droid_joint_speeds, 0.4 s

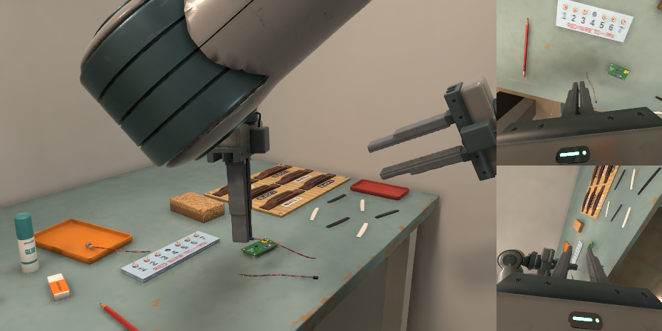R joints 6 3 -68 115 -26 -58 114, 409 223 987, 68 59 -43, -22 -40 -89, 35. L joints 8 50 -19 106 54 -99 83, 428 443 884, -12 -1 -99, 84 -53 -9, 4. Torso joints 902. Camera -168 605 1167, 92 -27 -28, -28 -96 -1

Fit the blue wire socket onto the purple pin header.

[-0.01, 0.04, -0.17, -0.16, 0.62, 0.52, 0.17, 0.57, 0.13, 0.32, -0.42, 0.29, 0.83, 0.05, 1.84, 1.00, 0.000]
